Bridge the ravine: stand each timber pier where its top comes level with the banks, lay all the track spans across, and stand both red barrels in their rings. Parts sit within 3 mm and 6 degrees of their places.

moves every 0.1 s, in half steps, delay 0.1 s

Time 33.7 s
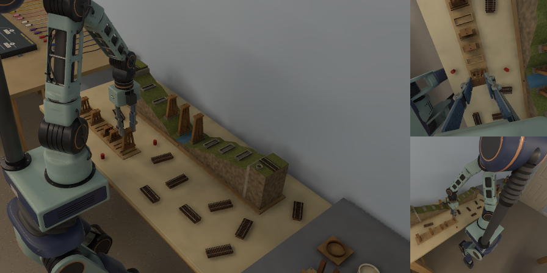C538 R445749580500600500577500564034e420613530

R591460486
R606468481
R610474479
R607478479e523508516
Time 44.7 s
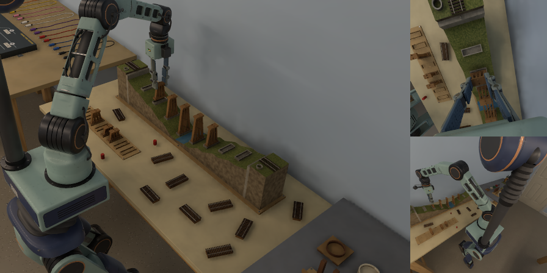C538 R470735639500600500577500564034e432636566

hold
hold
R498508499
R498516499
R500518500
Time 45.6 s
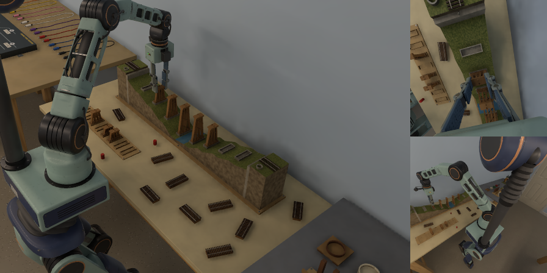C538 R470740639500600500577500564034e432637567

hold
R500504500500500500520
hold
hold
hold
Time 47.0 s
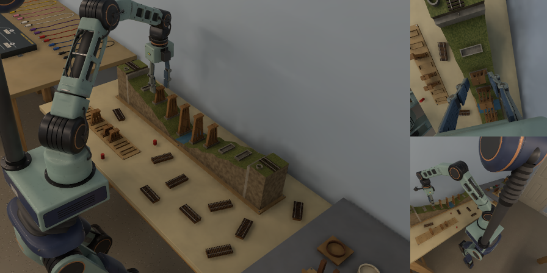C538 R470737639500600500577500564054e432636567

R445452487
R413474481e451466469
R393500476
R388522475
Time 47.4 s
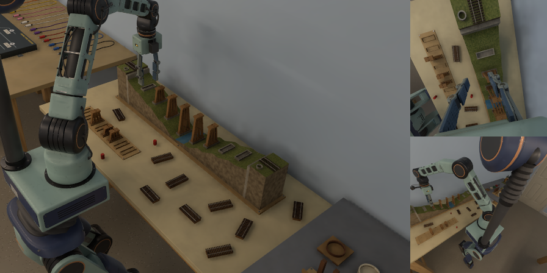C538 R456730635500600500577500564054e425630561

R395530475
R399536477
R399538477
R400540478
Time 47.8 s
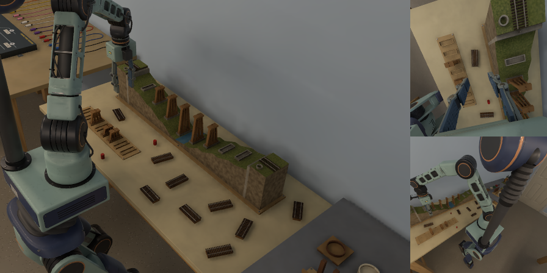C538 R433736630500600500577500564054e416625555

R402544477
R411552480
R422558482
R445558487e471514520
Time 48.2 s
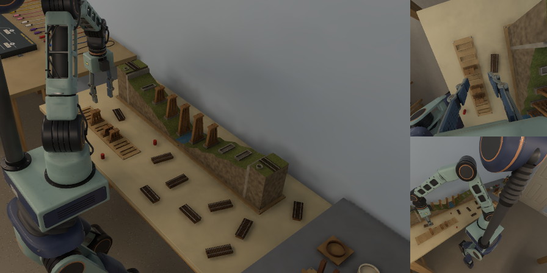C538 R413747625500600500577500564054e409625555

R472548492
R489528498
hold
hold
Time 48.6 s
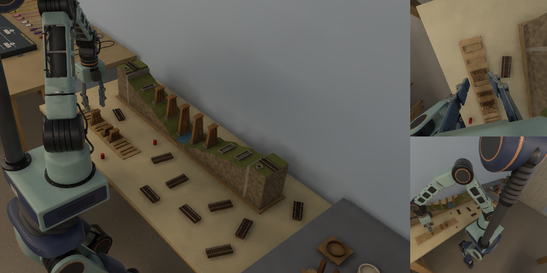C538 R407755624500600500577500564054e405627559

hold
R502520501
R500536500
R500534500
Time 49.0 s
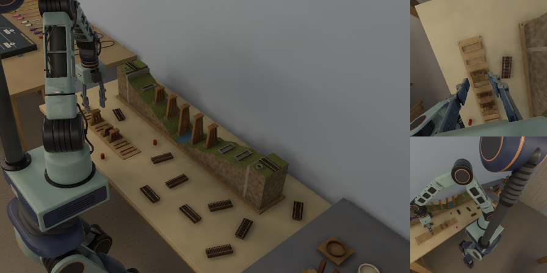C538 R408758624500600500577500564054e405628559

R500520500
R500508500
hold
hold
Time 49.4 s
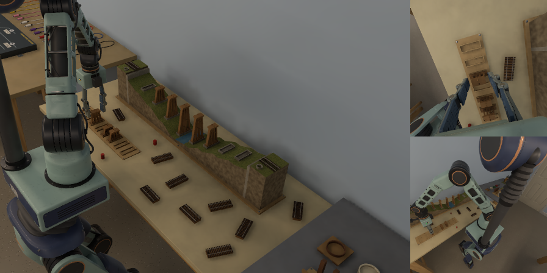C538 R407761624500600500577500564054e405630562

R500500500500500500460
R500500500500500500460
R500500500500500500460
R500500500500500500460
R500500500500500500490
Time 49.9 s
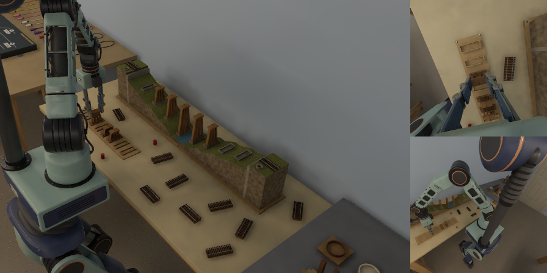C538 R407761624500600500577500564035e405630562

R500500500500500500490
R500500500500500500490
hold
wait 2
R500476500
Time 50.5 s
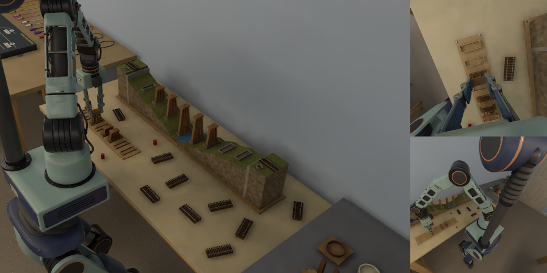C538 R407761624500600500577500564034e405630562

R506452499
R529440483
R559442466
R584452448
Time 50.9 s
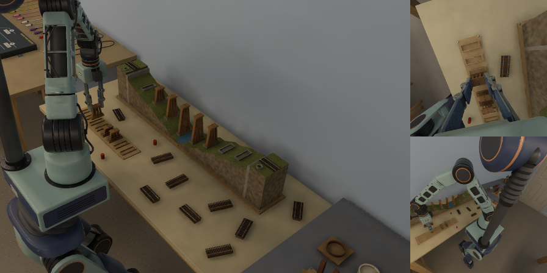C538 R410753623500600500577500564034e406626557

R597464435
R599478432
R593484433
R592486432
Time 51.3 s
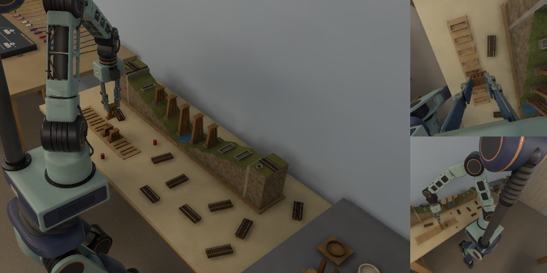C538 R429745610499600501577500564034e414619545

R589484433
R592486432
R593486433
R592486432e512494472
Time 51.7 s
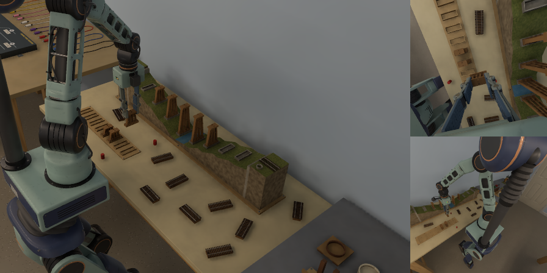C538 R449742595499600501577500564034e420615535

R592486432
R590486434
R594486436
R596486437
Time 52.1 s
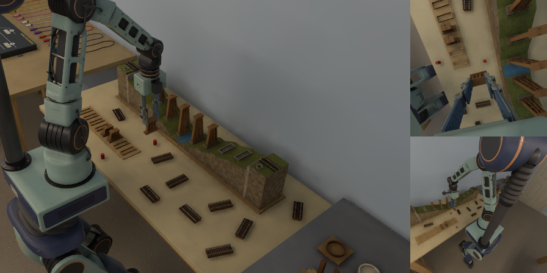C538 R468739581499600501577500564034e424614529

R593486440
R597486442
R599486446
R602486453
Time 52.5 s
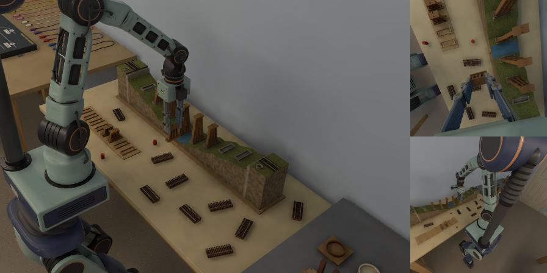C538 R489736568499600501577500564034e430615529

R606486458
R610488467e554526531
R609490480
R608494501
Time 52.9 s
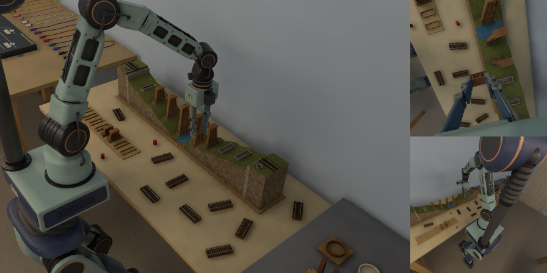C538 R511733559499600501577500564034e441619533

R598502516499500497500
R572514524
R541522521
R516516512
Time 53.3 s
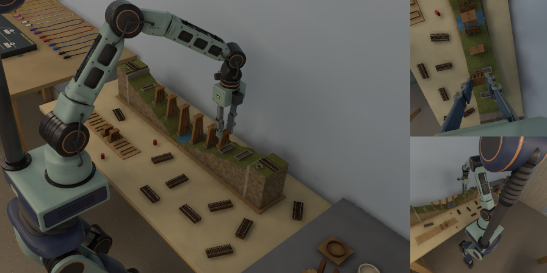C538 R532733561499600500577501564034e455628540

R504506505
hold
hold
hold
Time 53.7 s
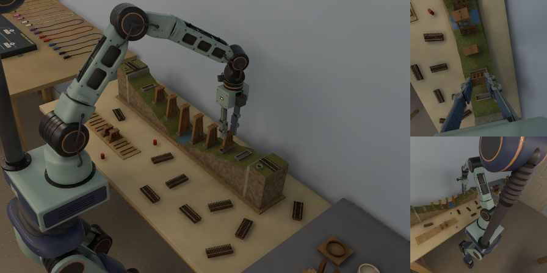C538 R534735562500600500577500564034e457630541

hold
R500508500
R499514502
R499518502
R500518500
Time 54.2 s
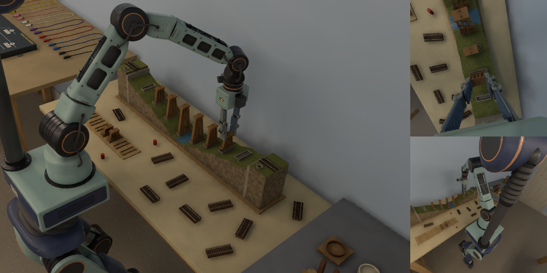C538 R534737562500600500577500564034e457630542

R501516498
R500512500
R500506500
R500504500
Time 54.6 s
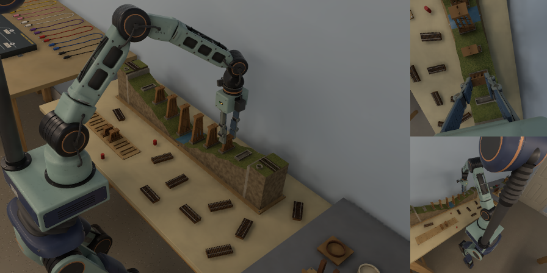C538 R534740562500600500577500564034e458631542

hold
hold
R500504500500500500520
hold
hold
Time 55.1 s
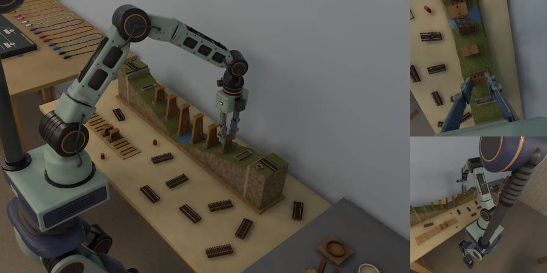C538 R534740562500600500577500564038e458631542

hold
hold
hold
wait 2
R500476500
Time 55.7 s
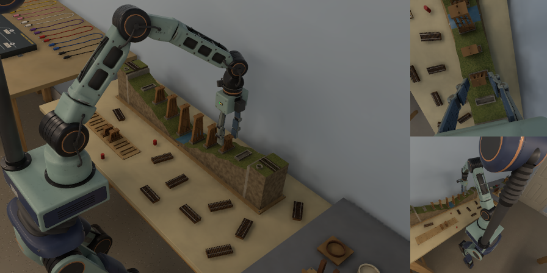C538 R534741562500600500577500564054e458632542

R496452502
R473442509
R446448518
R417466528
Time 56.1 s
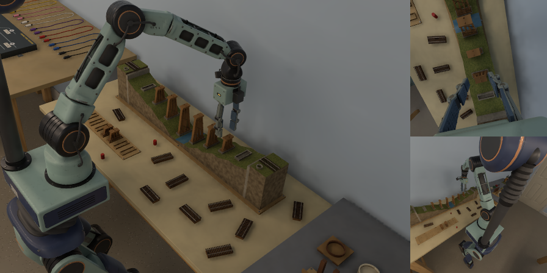C538 R530731564500600500577500564054e454628540

R399490534
R395508536
R398516536e443478493
R399522534
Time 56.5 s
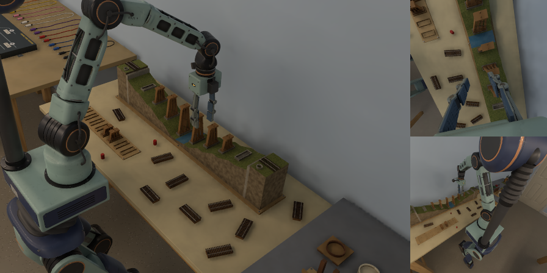C538 R509729571501600500577499564054e440620536

R399524534
R402524533
R402524533
R399526534
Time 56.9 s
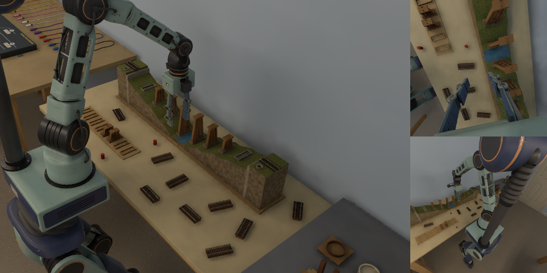C538 R487735578501600500577500564054e430616534

R401524535
R401524535
R402524533
R397526533
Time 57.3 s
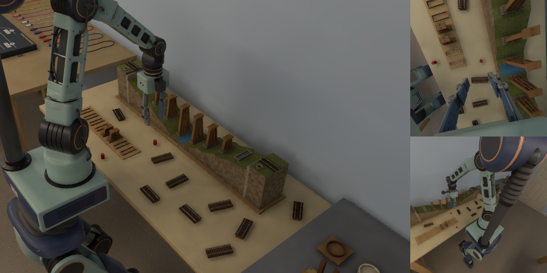C538 R466740585501600500577500564054e424615533

R402526533
R403530534
R405534533
R408542530
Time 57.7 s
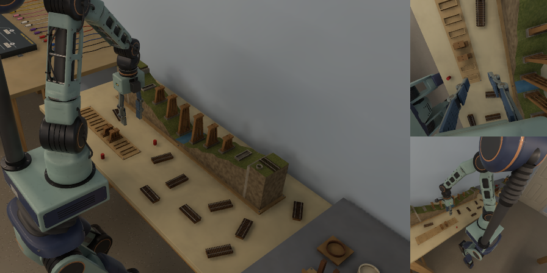C538 R444746593501600499577500564054e419615535

R419548528e476514542
R446552518e482518545
R473546509e491516537
R492526502
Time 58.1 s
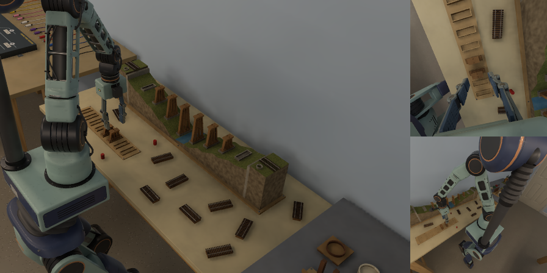C538 R430757598501600499577500564054e414618544

hold
R500500500
hold
R500504500
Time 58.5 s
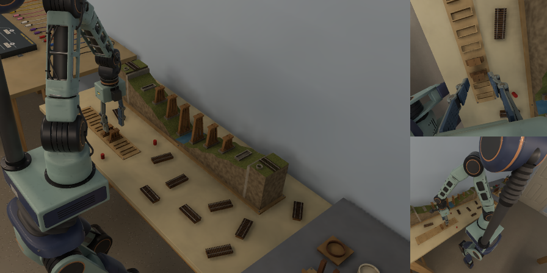C538 R429759598500600500577500564054e414620546

R500518500
R500534500
R500532500
R500518500
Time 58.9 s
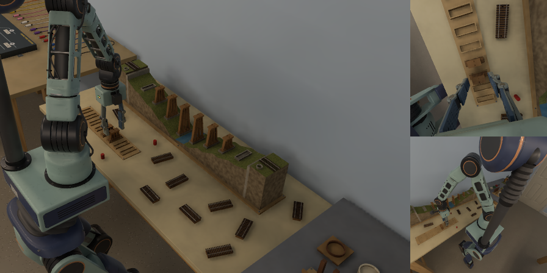C538 R429764598500600499577500564054e414621549

R500508500
hold
hold
R500498500502500501460
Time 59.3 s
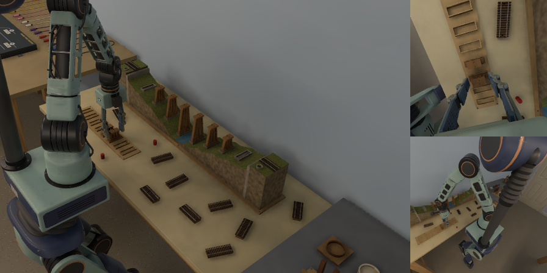C538 R429765598500600500577500564054e414622552

R500498500502500501460
R500500500500500500460
R500502500500500500460
R500502500500500500490
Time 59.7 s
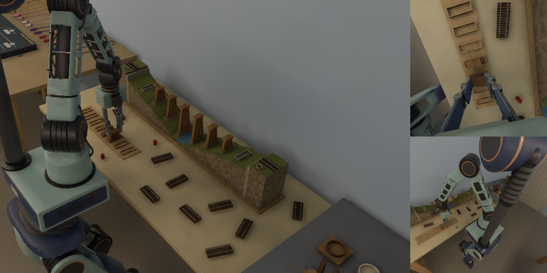C538 R429765598500600500577500564034e415622551

R500502500500500500490
R500502500500500500490
hold
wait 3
R500478500
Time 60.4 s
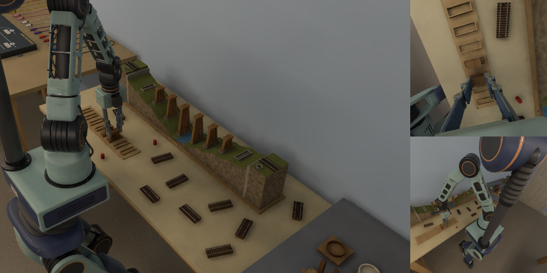C538 R429765598500600500577500564034e415622551

R502454504
R511434523
R524428548
R536434572
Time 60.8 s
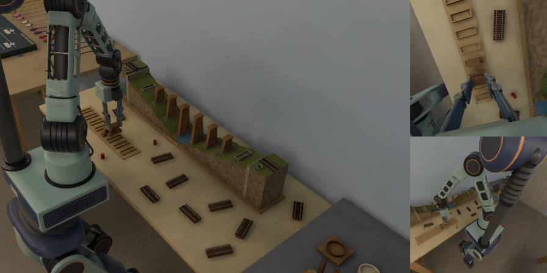C538 R430756600500600501577499564034e414619545

R543442586
R546450590498500499500
R544454588e507526546
R544458588
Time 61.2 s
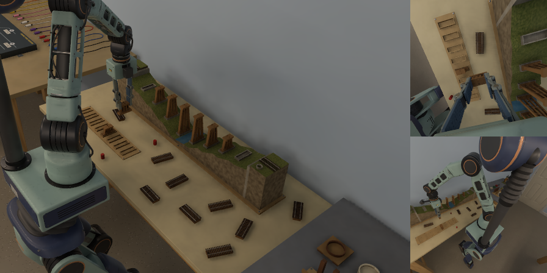C538 R439743617500600499577501564034e417622550

R543462590
R545464591
R544468588
R544476588
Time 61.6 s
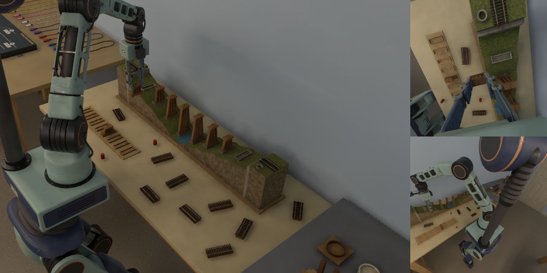C538 R448734636500600499577501564034e420630562

R540494579
R528514557
R513526532
R506520513
